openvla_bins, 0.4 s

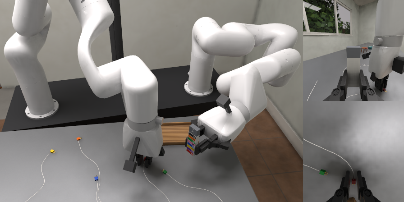R -21 163 748, 1 76 65, -95 -20 25, 16. L 118 106 670, -76 40 -51, -65 -47 59, 24. Camera 1420, 0 -78 -62

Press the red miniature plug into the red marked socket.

127 123 125 128 131 130 0 125 126 130 129 130 129 0
